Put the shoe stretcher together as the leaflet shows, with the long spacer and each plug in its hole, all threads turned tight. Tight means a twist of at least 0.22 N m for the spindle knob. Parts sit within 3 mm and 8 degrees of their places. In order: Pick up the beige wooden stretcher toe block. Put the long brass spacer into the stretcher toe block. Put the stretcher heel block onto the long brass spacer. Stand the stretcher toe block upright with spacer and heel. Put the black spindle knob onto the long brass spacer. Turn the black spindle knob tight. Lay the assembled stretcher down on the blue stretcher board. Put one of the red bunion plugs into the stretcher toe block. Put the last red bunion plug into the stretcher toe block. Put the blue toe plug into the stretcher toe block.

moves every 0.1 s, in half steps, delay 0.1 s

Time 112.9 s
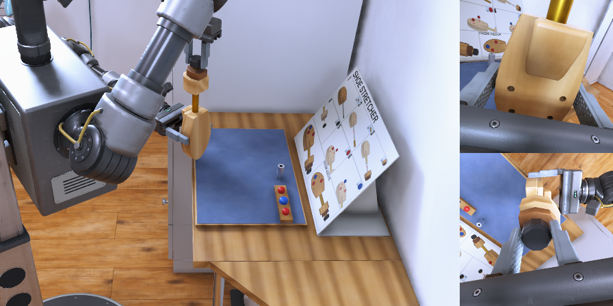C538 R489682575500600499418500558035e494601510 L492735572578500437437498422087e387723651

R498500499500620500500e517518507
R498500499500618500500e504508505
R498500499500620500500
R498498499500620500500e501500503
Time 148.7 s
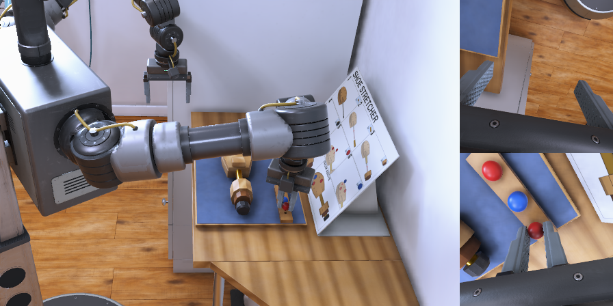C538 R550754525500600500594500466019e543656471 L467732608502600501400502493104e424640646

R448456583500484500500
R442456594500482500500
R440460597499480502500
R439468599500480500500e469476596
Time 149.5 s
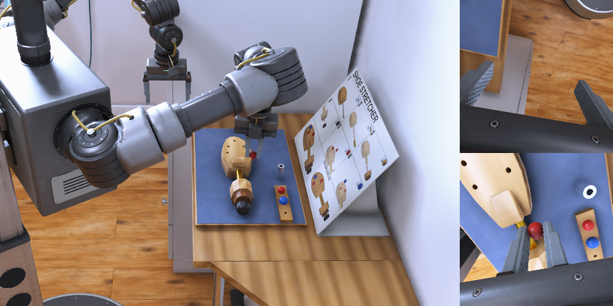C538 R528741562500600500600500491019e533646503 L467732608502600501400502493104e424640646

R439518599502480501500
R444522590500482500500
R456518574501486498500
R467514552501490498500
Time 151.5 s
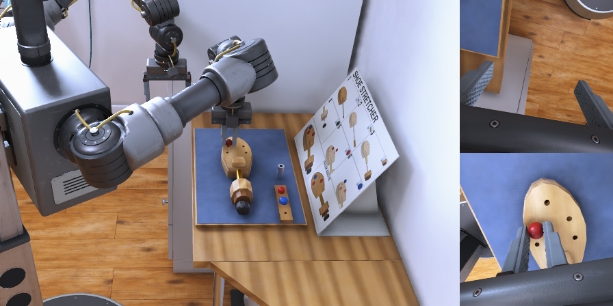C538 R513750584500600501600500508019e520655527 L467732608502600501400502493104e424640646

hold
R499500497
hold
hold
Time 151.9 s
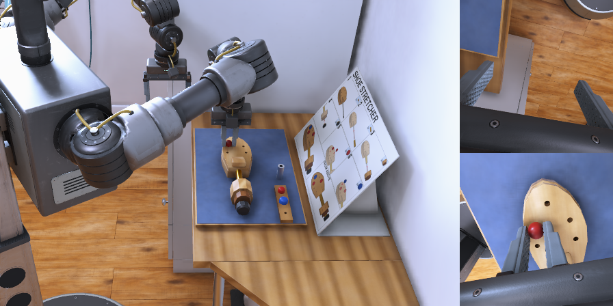C538 R513751584500600501600500508019e520655527 L467732608502600501400502493104e424640646

R501506498
R501510498
hold
hold
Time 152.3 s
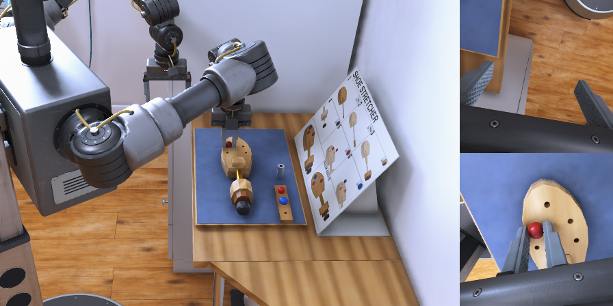C538 R513752584500600501600500508019e520656528 L467732608502600501400502493104e424640646

R498500499
hold
hold
R500500500500500500512
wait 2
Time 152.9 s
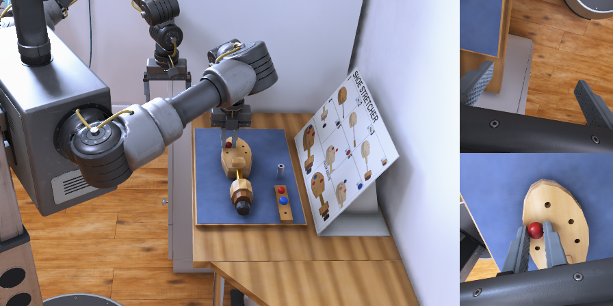C538 R513752584500600501600500508019e520656528 L467732608502600501400502493104e424640646

hold
hold
hold
R501486498
R501462498e496468495
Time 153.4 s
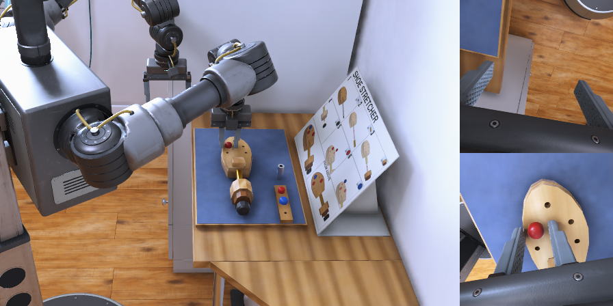C538 R513752584500600501600500508031e520656528 L467732608502600501400502493104e424640646

R509436489500506500500e500450484
R522416474499514502500 L498500499
R544418454499522502509
R560442433500526500500
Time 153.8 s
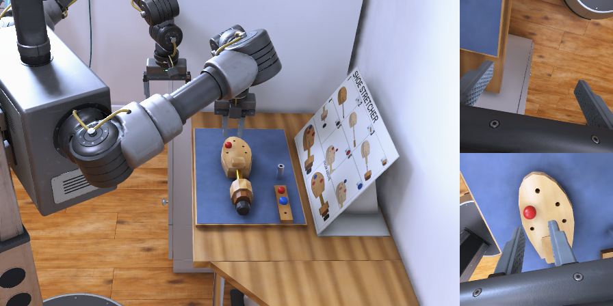C538 R516739581500600501600500501031e521648524 L467732608502600501400502493104e424640646

R573478420500526500500
R578510416500524500500e546502423
R575536417497522501500e542516429
R573548420498522499500
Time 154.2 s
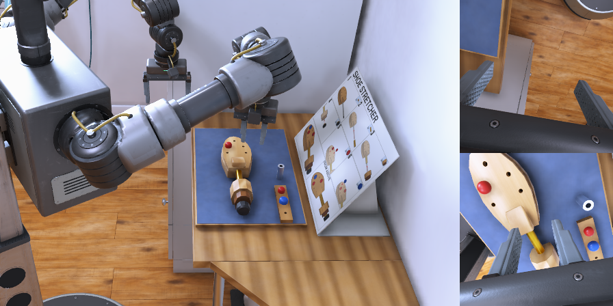C538 R531736565500600501599500484040e529644509 L467732608502600501400502493104e424640646

R571554423500520500500
R569552427500518500500
R559546435500516500500
R543534451500514500500
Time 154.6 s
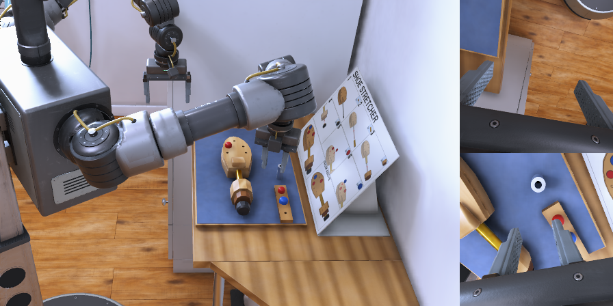C538 R545746550500600500596500471040e537651495 L467732608502600501400502493104e424640646

R527522470
R512508488
hold
hold
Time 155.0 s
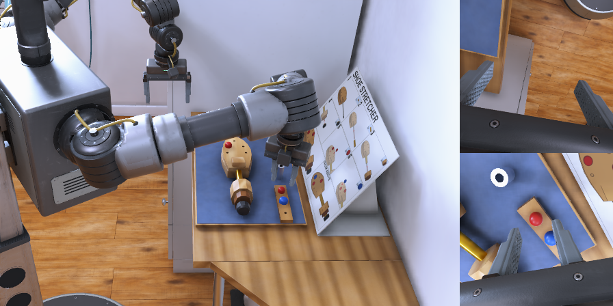C538 R550750544500600500594501466040e540654489 L467732608502600501400502493104e424640646

hold
R500520500e499508509
R500540500e501520510
R500546500
R502536501
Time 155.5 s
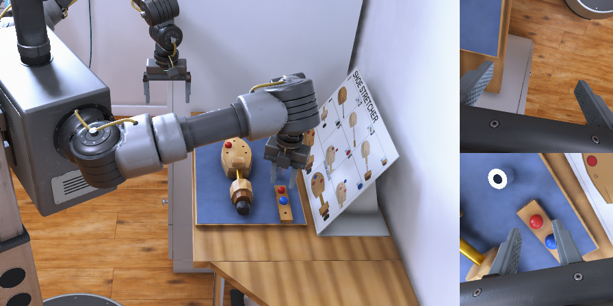C538 R550754544500600500594500466040e540656491 L467732608502600501400502493104e424640646

R500520500
hold
hold
R500500500500502500460
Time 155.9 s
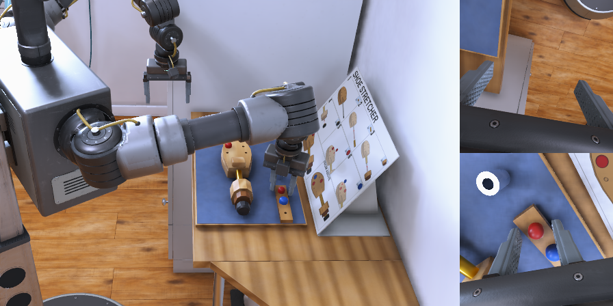C538 R550759544500600500594500466040e540659491 L467732608502600501400502493104e424640646

R500500500
R500500500500500500500
hold
hold
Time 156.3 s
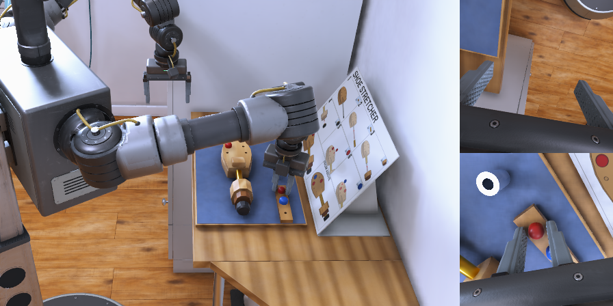C538 R550759544500600500594500466020e540659491 L467732608502600501400502493104e424640646

hold
hold
hold
R499480502
R493460508
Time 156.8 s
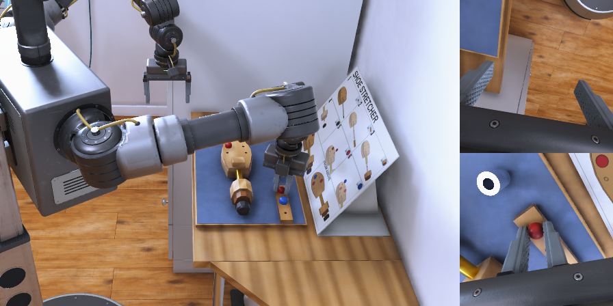C538 R550758545500600500594500466019e540659491 L467732608502600501400502493104e424640646

R481452528500496500500
R466456550498492499500
R454458570498488499500
R447458582500486500500e467472571
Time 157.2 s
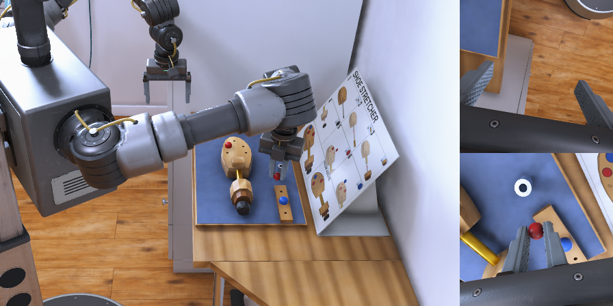C538 R544749553500600500595500470019e537653498 L467732608502600501400502493104e424640646

R441462588500486500500e460474579
R442468586500486500500e457478577
R443484585500486500500
R448502581500486500500
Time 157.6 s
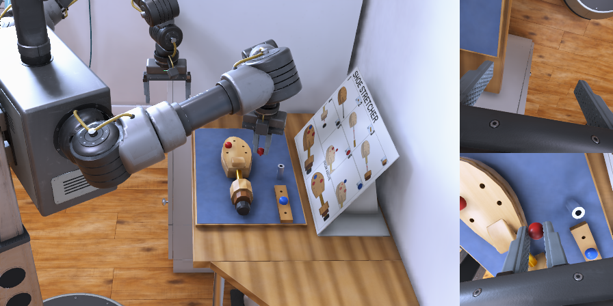C538 R532742571500600500598500480019e528649514 L467732608502600501400502493104e424640646

R460518560500488500500
R475524539503490499500
R488516516
hold
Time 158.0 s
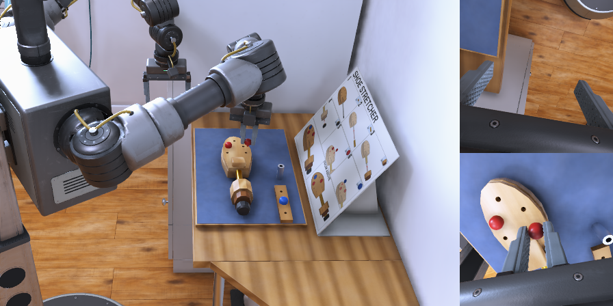C538 R526746580500600500599500487019e524652522 L467733608502600501400502493104e424640646

R500500500
hold
hold
R499502490
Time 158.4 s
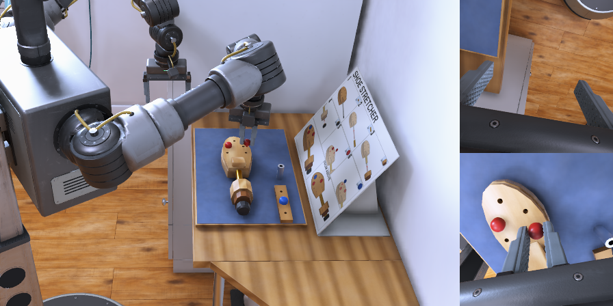C538 R526746580500600501599500487019e524653522 L467732608502600501400502493104e424640646

R499506483
R499510483499500502500
R498514492
R499512497
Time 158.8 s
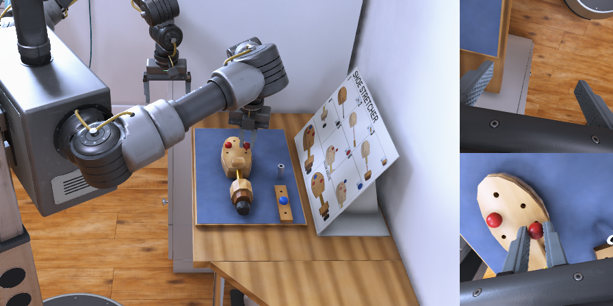C538 R526748577500600500599500487019e525654520 L467732608502600501400502493104e424640646

R500510500
R500506500
R500506500
R500508500
